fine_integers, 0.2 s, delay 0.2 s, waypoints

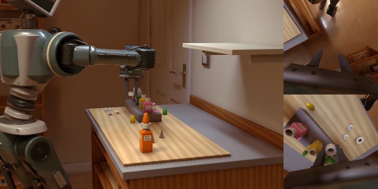R 471 -191 987, 1 0 -100, -44 90 0, 33. L 373 271 1066, 1 0 -100, -29 96 0, 52. Base. Camera -931 -1433 1320, 75 63 -18, 64 -77 0
47077,-19126,98688,-7024,30530,41,3306,37305,27149,106624,-4541,30990,-42,5202,0,0,0

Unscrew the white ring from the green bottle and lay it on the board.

40257,-20118,92461,-6366,30706,166,2620,37333,27069,106554,-4499,30976,-52,5202,7,16,2
